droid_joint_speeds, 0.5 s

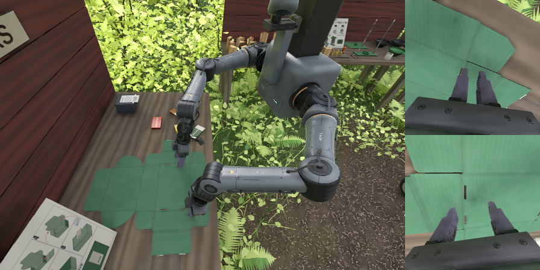R joints 87 -6 -99 60 -68 -8 154, 574 108 47, 24 14 -96, -3 99 13, 60. L joints 95 58 -109 89 -59 2 121, 567 371 47, 24 -13 -96, 3 99 -13, 20. Torso joints 325. Base. Camera 626 721 855, -19 -67 -72, -97 25 2

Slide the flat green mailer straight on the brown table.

[-0.11, -0.02, -0.05, -0.06, 0.10, -0.05, -0.05, 0.86, -0.13, -0.01, -0.01, -0.04, 0.13, -0.05, -0.05, 0.98, 0.000, 0.000, 0.000, 0.000]
